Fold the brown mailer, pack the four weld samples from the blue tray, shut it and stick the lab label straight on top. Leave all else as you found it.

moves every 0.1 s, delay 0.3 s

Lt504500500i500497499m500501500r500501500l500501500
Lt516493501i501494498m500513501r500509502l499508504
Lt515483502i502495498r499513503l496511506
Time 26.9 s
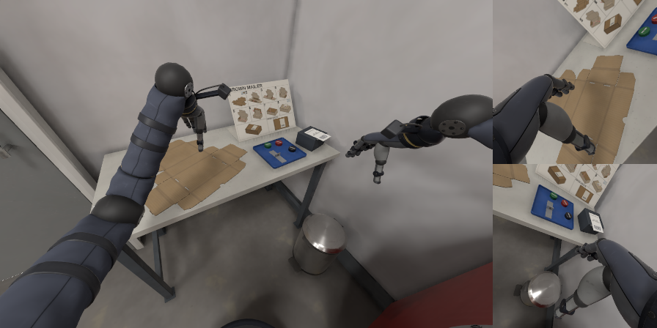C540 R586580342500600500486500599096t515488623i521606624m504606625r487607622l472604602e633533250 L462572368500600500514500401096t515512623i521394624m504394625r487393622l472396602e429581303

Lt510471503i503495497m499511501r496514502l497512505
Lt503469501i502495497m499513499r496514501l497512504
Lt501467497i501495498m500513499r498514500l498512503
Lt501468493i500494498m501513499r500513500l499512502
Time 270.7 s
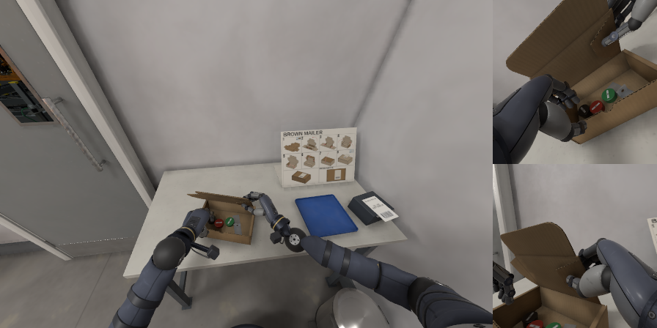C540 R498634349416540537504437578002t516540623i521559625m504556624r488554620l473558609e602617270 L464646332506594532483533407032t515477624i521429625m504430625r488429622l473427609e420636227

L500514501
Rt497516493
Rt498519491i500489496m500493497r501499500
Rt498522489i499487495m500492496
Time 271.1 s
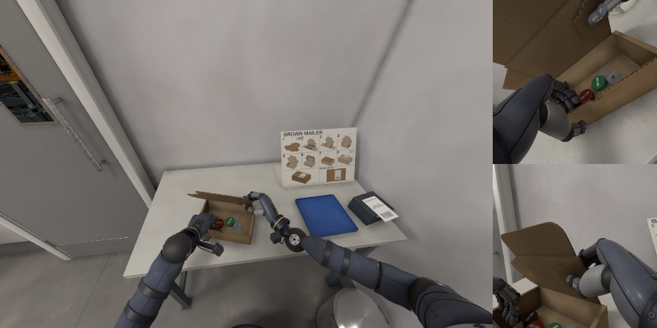C540 R498633349417540537504437578002t515540623i521559625m504556624r487554620l473558609e603617270 L464656332504598521483521404032t515477624i521429625m504430625r488429622l473427609e422637230

Rt499523489
Rt499524488i499486494m501491496r500499500
Rt497517493i500489496m501493497 L500500499
Rt497515494i500490497m501493498
hold
Rt497516493
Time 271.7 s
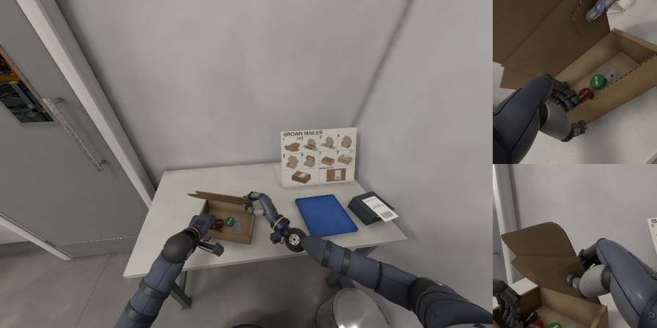C540 R498633349417540537504437578001t515541623i520559625m503556624r488554621l473558609e602617270 L464656332503598520483521404032t515477624i521429625m504430625r488429622l473427609e422637230

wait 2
Lt500495500i500504500m500505500r500505500l500505500
hold
Li500504500m500506500r500505500l500505500
Lt500496500i500504500m500506500r500506500l500505500
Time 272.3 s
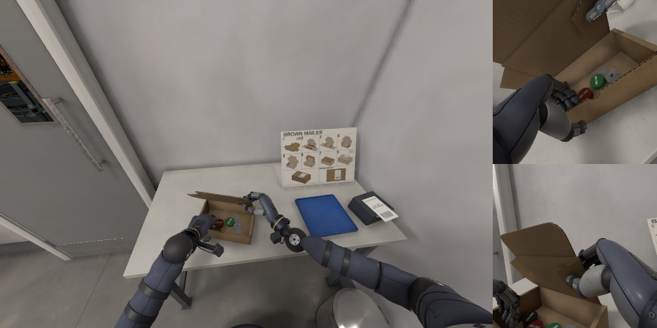C540 R498633349417540537504437578002t515540623i521558625m503555625r488554621l473558609e603617270 L464656332503598521483521404032t515477624i521429625m504430625r488429622l473427609e422637230

Lt500496500i500504500m500506500r500505500l500505500
Lt500496500i500505500m500506500r500506500l500506500
Lt500496500i500505500m500506500r500506500l500506500
Lt500496500i500505500m500506500r500506500l500506500
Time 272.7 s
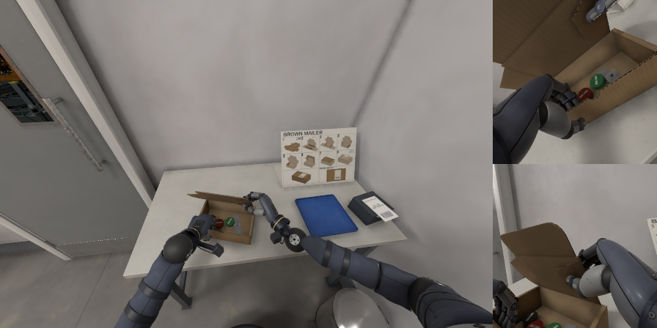C540 R498633349417540537504437578002t515540623i521558625m503555625r488554621l473558609e603617270 L464656332503598521483521404020t515471624i521435625m504438626r488437622l472434609e422637230

Lt500496500i500505500m500506500r500506500l500506500
Lt500496500i500505500m500505499r500506500l500506500
Lt500496500i500505500m500501499
Rt497518492i500490496 Lt500496500i500505500r500500499
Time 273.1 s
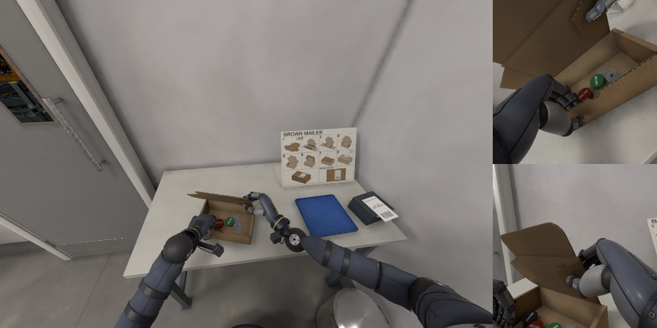C540 R498633349417540537504437578002t515540623i521558625m503555625r488554621l473558609e603617270 L464656332503598521483521404008t515466624i521441625m504445626r488444622l472442609e422637230

Rt497521490i500488495m501493496 L500500499t500499500i500503500m500501500r500502499
Rt497519492i500489496m501493497 Lt500493497i500502498m500503499
Rt496517493i500491497m501494497 Lt501487495i499505497m501505498l501502499
Rt496518492i499490496 L500500500t501483494i499507497m501505498r501503499
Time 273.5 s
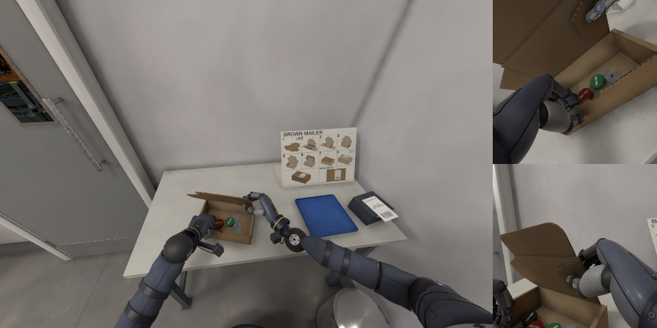C540 R498633349417540537504437578002t515540623i521558625m503555625r488554621l473558609e602617270 L464656332504598521483521404001t515463625i521447626m504447625r487447622l472446610e422637230

Rt497521490i499488495m501493496 Lr501504498
Rt496517493i499491497m501494497e496505495 Lm500505498l500501500
Re491513485
R500500500e487518479 Lr500503499
Ri500490496e484519477 Ll500502499
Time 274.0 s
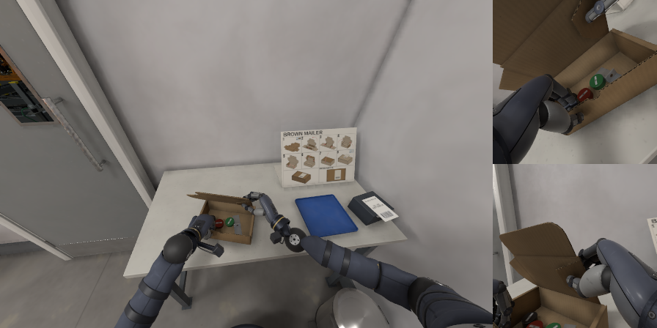C540 R498633349417540537504437578002t515540623i521558625m503555625r488554621l473558609e603617270 L464656331503598520482521404000t516462624i520448625m504448625r488448622l473446609e422637230

Re482519477
Re480518477
Re481515480
R500500500500501500500i499491497
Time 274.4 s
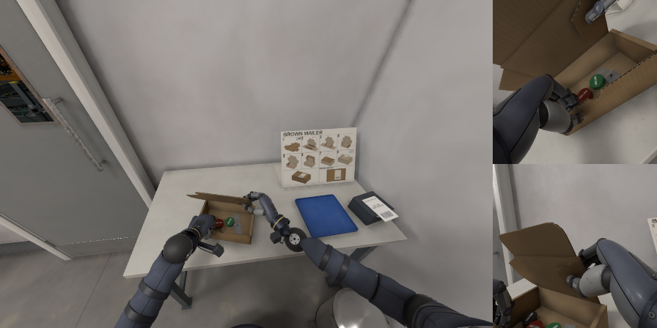C540 R498633349416541537504437578002t515540623i521559625m504556625r488554621l473558609e598624262 L464656331504598520482521404000t515461624i520448625m504448625r487448622l472446609e422637230

L500500500500499500500
hold
hold
R499495504496499502500 Lt502481492i500507497m500506497r501504498
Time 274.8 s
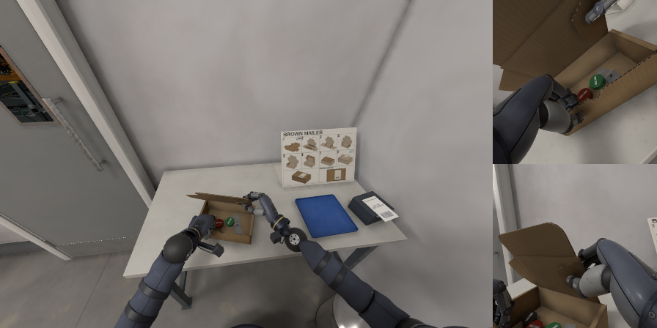C540 R498634349417541537504437578002t515540623i522559625m504556625r488554621l473558609e589631253 L465656331504598520482521404000t515462624i520448625m504448625r487448622l472447609e422637230

R501494508490499503500i500490496 L501501499500499500500t503473487i500512494m501508495r501505498
R504496509486499503500 L502501497500498500500t503472486
R505496511485500502500e474505501 L504500495500497500500t503472486i499513494m501509495
R506495513485500502500t497517492i499492497r500499500e486502511 L506500494500495500500m500510495
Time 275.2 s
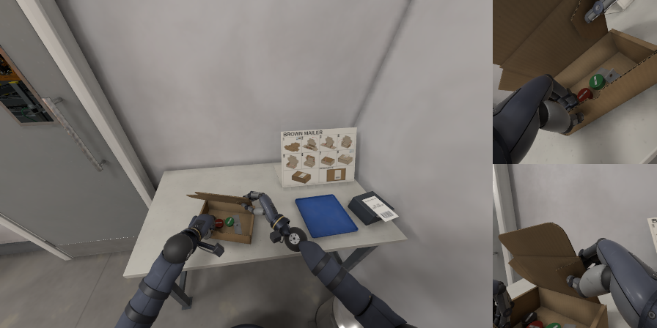C540 R497633349416540536505439579002t515540623i521559625m504556625r488554621l473558609e583634249 L464656331503598520483520404000t515461624i520448625m504448625r487448622l472447609e422637230

R507495514484500503500e492500516 L508500493500494500500t502472487
R506496515483500502500t498519492i499491497m500493497e497498520 L509500491500494500500l501502500e511502492
R505497515482500501500t498521490i499489496m500492496r500497499e502496523 L509500490500493500500e505501495
R505498514483501500500t499524489i499488495m500491496e503495524 L510500490500493500500e502501497
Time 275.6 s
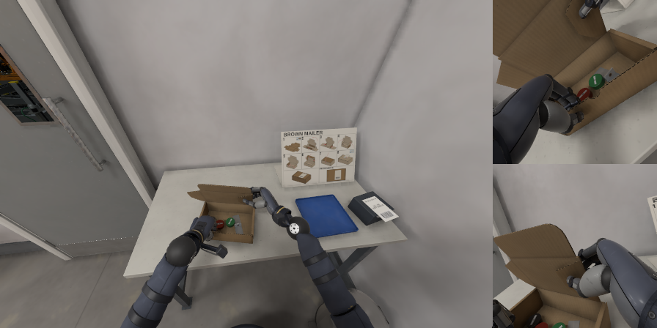C540 R499632353414544527506455589002t515540623i522558625m504556625r488555621l473558609e569638248 L466656330503598520486520403000t516460624i523448625m505448625r488449622l472447609e426638228

R505500514484501500500t499525488i499487495m501491496r501496498e504494524 L511500490500493500500e501500499
R504501512486500499500r501495498e504494523 L510500491500493500500e502500499
R502502509488500498500e502494520 L509500491500493500500i497514494r501506497l500502499e504501499
R502502504e501497510 L508500492500494500500e504501499
